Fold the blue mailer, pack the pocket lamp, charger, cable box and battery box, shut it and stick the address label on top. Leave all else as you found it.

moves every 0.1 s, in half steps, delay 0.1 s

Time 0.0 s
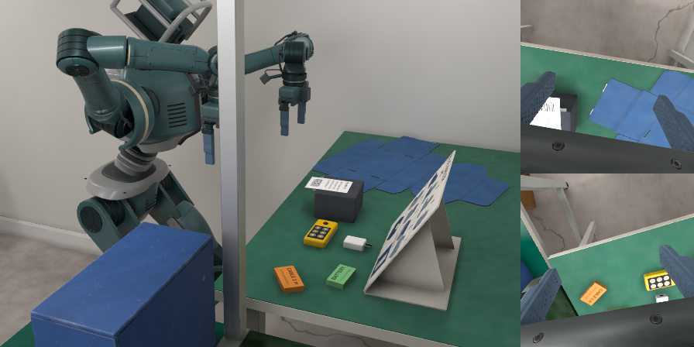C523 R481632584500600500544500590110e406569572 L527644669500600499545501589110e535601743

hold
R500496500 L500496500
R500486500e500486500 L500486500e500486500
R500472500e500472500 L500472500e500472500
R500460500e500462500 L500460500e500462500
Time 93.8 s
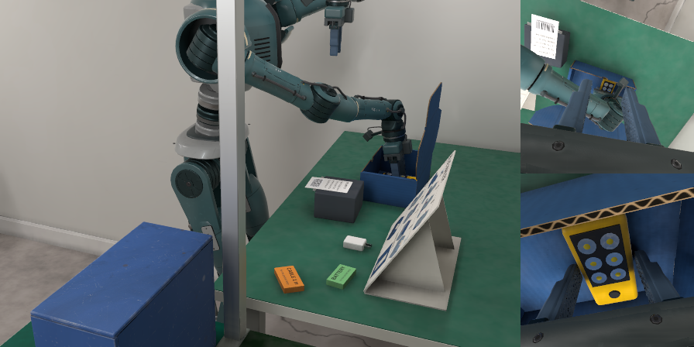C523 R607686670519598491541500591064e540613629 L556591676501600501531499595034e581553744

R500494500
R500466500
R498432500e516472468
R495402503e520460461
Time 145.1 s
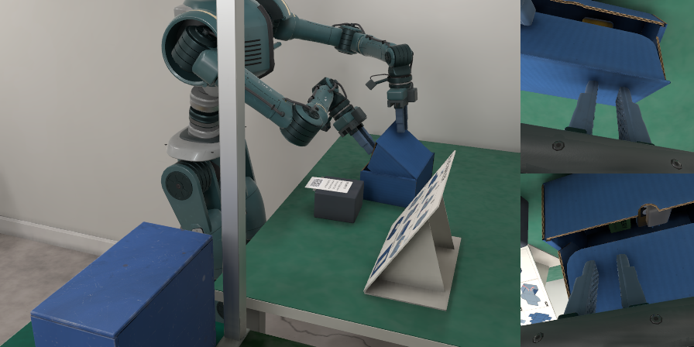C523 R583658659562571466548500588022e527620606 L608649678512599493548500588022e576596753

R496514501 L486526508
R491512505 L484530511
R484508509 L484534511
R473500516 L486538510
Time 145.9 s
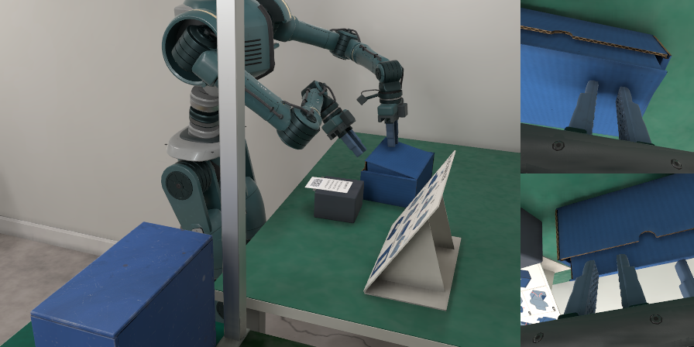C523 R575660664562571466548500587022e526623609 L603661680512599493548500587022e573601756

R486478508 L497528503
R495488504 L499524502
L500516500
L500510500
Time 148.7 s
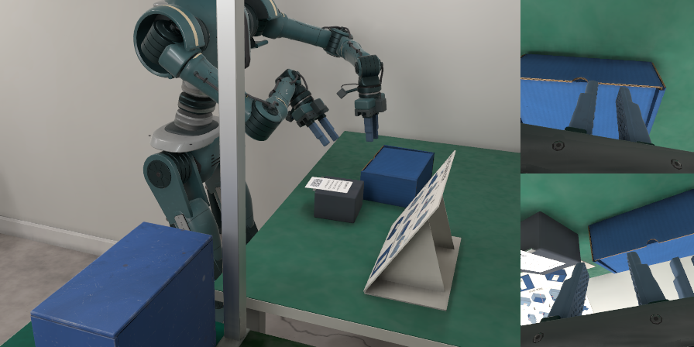C523 R553655673556571457561500579044e503623623 L586657683511599491561500580022e569600762

L502500499 B485507486
hold
hold
hold
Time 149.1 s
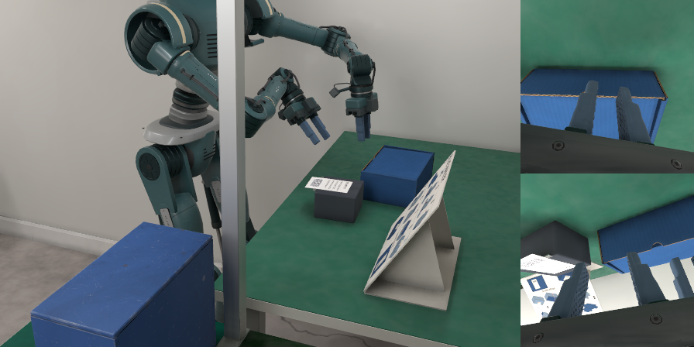C523 R549656675554571455564500577044e494623629 L582657684511599491564500577022e567600764

hold
hold
hold
R496500479487488504500
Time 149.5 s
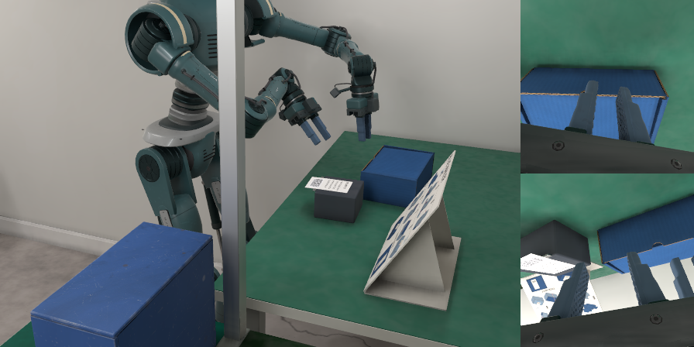C523 R549656675554571455564500577044e495623629 L582657683511599491563500577022e568600764

R493498459473476509500
R489498441461466512500
R483500435455460513500
R475500432452458515500e498452432
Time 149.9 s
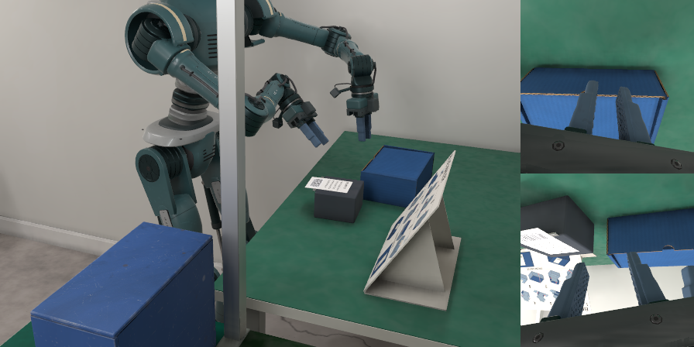C523 R547655665559564451547522586044e495619621 L582657683511599491563500577022e567600764

R471500432452458515500e497446435
R465502435452458515500
R462504436452458515500
R456504439452458515500
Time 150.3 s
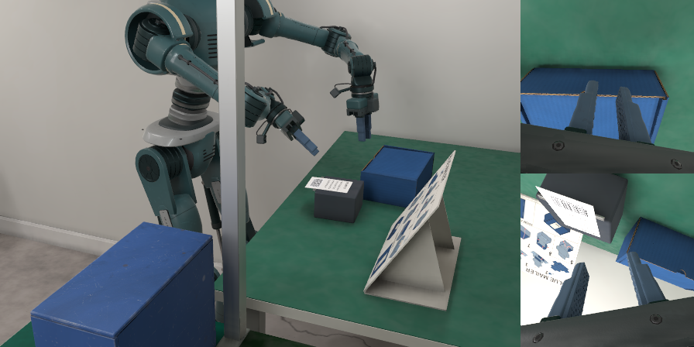C523 R540656651569553451514557581044e493609607 L582657684511599491563500577022e567600764

R456504444452460515500e491446460
R454504447450460516500e492448466
R455506453452460515500e476470461
R452508457452458515500e457490454
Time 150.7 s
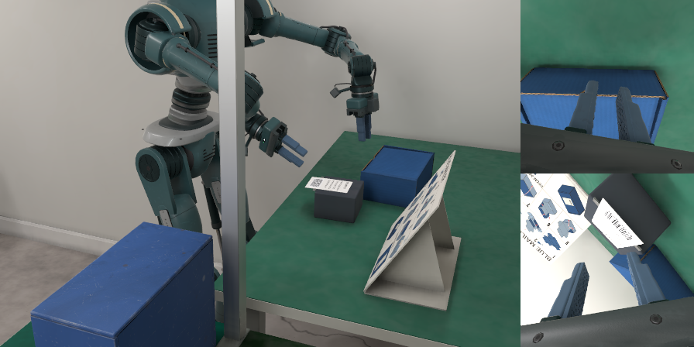C523 R531656639579544457485582555044e491597597 L582657684511599491563500577022e567600764

R453508463454460516500e447498452
R460506473460466513500e447502457
R471504481469474509500e454502465
R484502490483486506500e472500480
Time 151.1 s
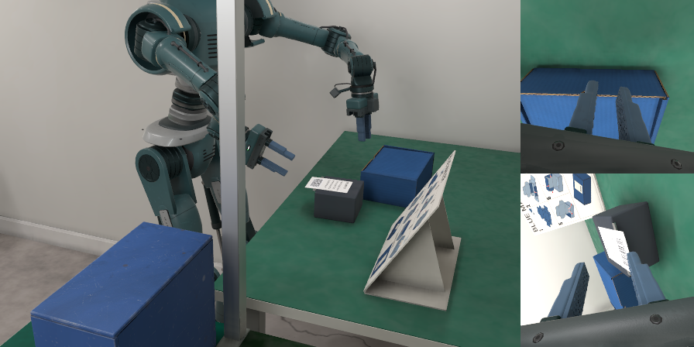C523 R521658632586539466465592519044e480596587 L582657683511599491563500577022e567600764

hold
R502500499500500500500
hold
R504504503
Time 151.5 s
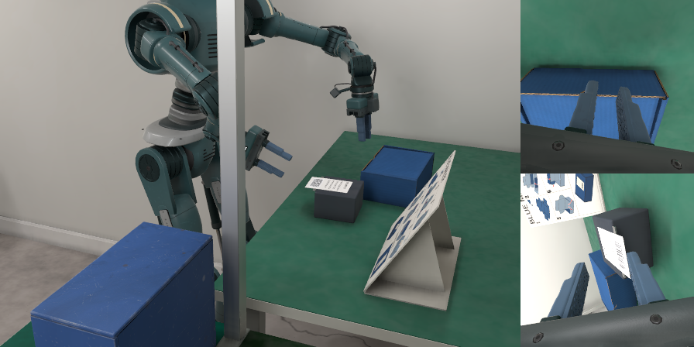C523 R520658631586539468463592513044e477596585 L582657684511599491563500577022e567600764

R523524515502498499500e497530508
R546544526e491554513
R558544518500498500500e487554513
R560532508e483540506
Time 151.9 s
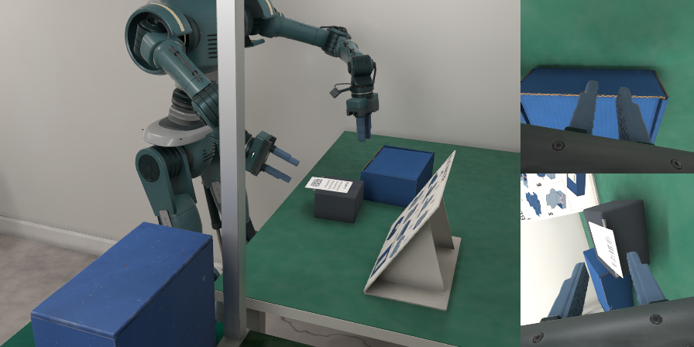C523 R527664634587539469463592514044e476602586 L582657683511599491563500577022e567600764

R552518497500498500500e479526499
R541506489e482514495
R525500492e488506495
hold
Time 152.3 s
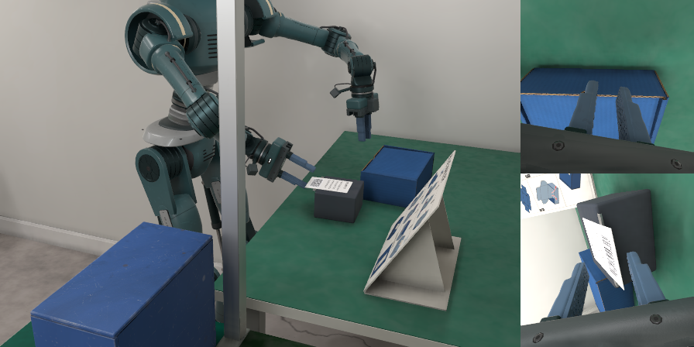C523 R537667633587539470463592513044e473608587 L582657683511599491563500577022e567600764

hold
hold
R499500498500500500460
R500500500500500500460
R500500500500500500460
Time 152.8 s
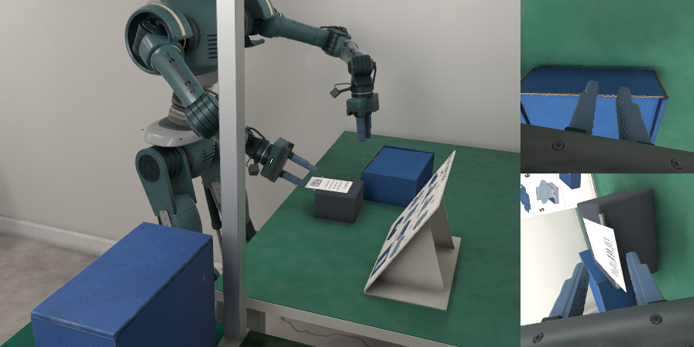C523 R538667633587539470463592513038e472609587 L582657683511599491563500577022e567600764

R500500500500500500466
hold
hold
hold
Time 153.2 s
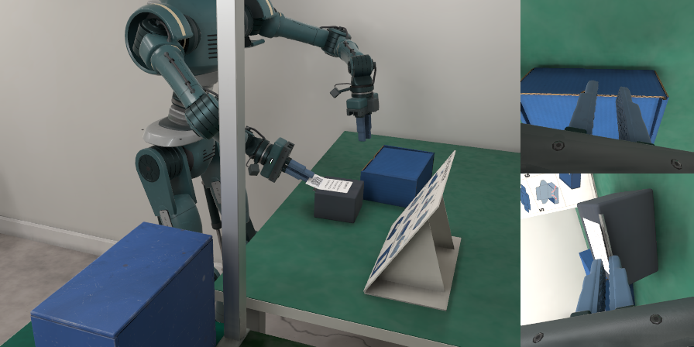C523 R538667633587539470463592513002e472609587 L582657684511599491563500577022e567600764

R500500500
hold
hold
hold
hold
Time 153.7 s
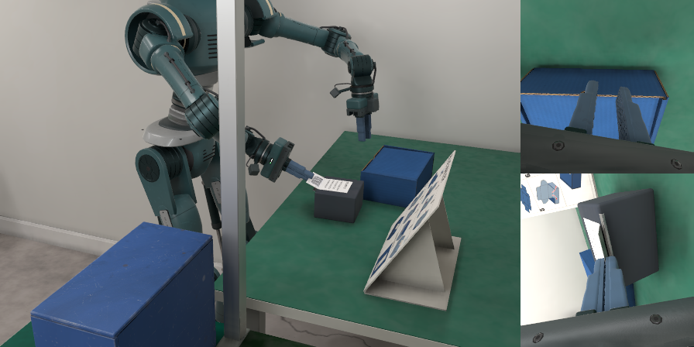C523 R538667633587539470463592513000e472609587 L582657684511599491563500577022e567600764

R496474502 L513496491502514499478
R493444504 L529492481504532500500
R489420505e500460482 L539490472504546500500
R494410510e507456488 L548488467506554499500
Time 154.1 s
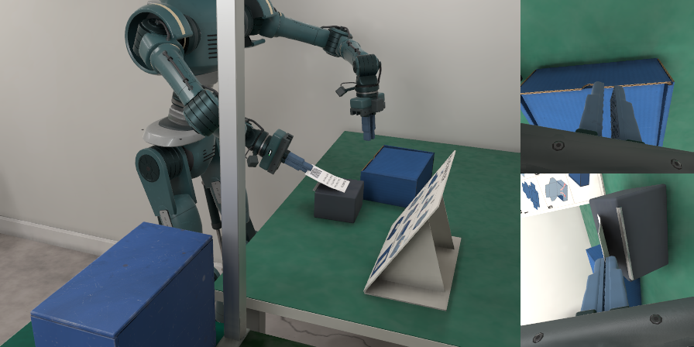C523 R536659634587539470463592513000e471606585 L586656681509599491575499566005e568600761

R529426528500502500500e535474512 L550488466506556499500
R574452546500506500500e568492542 L552488465506556499500
R603472558500508500500e583504564 L554488464506558499500
R613484562499508498500e582508575 L554486464506560499500
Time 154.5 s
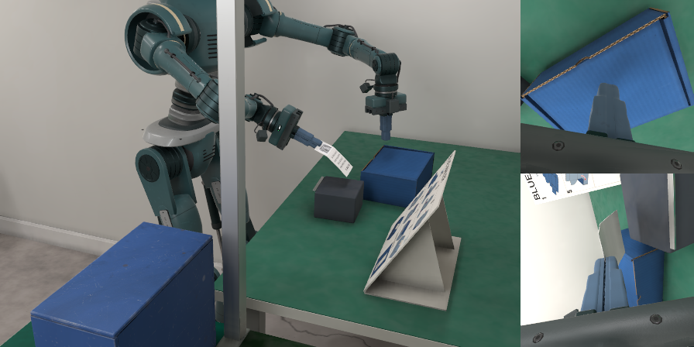C523 R546645641586539468463592514000e479600587 L597653673506600493595497530000e571597751

R615494561500506500500e575510583 L550486466508560498500
R616498563500506500500e567510590 L552486465508558498500
R616508563500508500500e560512598 L552488465506558499500
R611518561500508500500e552514604 L549488469506556499500
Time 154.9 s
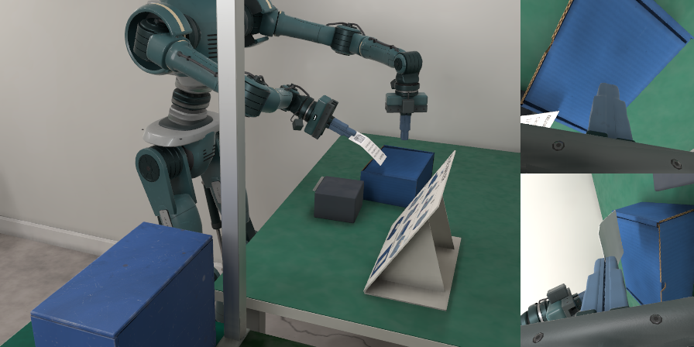C523 R571644655584539463464592516000e495602606 L609650666503600496599496486000e572593737

R596522553e539516597 L543490474505546497500
R571522539499504498500e523514578 L532492480504534498500
R537516522e511508546 L517496489502520499500
R512508507
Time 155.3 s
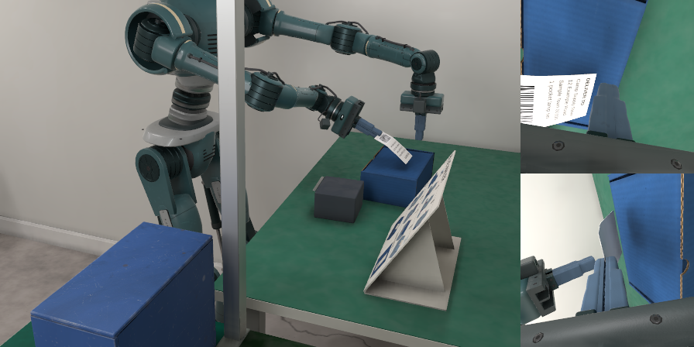C523 R589648665582539458465592517000e504605626 L617648660502600499590497456000e569590722

L500500500
R500502500
R500506500 L499504498
R501526502 L488522490
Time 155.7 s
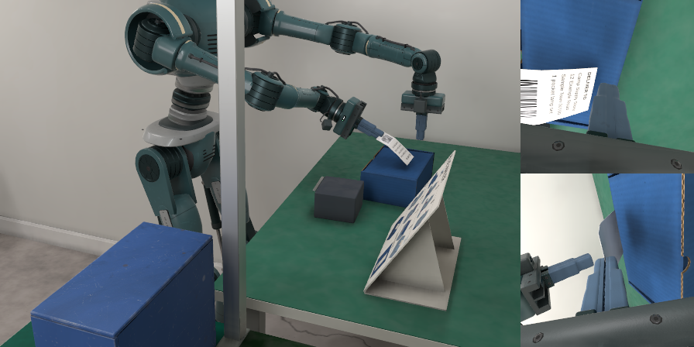C523 R590649665582539459465592517000e505605628 L617648660503600499589497455000e569590721

R503548501 L477544480
R504552498 L470560475
R504546498 L472566476
R504542498 L482556487
